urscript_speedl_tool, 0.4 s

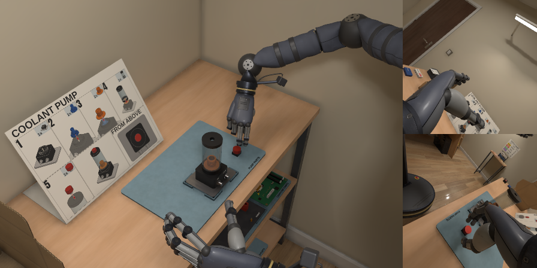R 139 941 1009, 0 100 0, -24 0 -97, 38, tips 15 20 124, 24 73 125, 6 73 125, -10 40 66, -22 39 59. L 2 633 478, -40 -11 91, 89 19 42, 96, tips 15 12 123, 21 -106 124, 4 -106 125, -13 -107 122, -28 -104 102. Camera 1860, 0 68 74, 100 0 0

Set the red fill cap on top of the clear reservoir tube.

speedl(in_tool([-0.036, 0.038, 0.040, 0.00, 0.00, 0.00]), a=5) # right
rq_move(166) # right
set_thumb([0.001, 0.009, -0.001]) # right
set_index([0.000, -0.004, -0.002]) # right
set_middle([0.000, -0.005, 0.000]) # right
set_ring([0.000, 0.000, 0.000]) # right
set_little([0.000, 0.000, 0.000]) # right
speedl(in_tool([0.000, 0.000, 0.000, 0.00, 0.00, 0.00]), a=5) # left
rq_move(0) # left
set_thumb([0.000, 0.000, 0.000]) # left
set_index([0.000, 0.000, 0.000]) # left
set_middle([0.000, 0.000, 0.000]) # left
set_ring([0.000, 0.000, 0.000]) # left
set_little([0.000, 0.000, 0.000]) # left
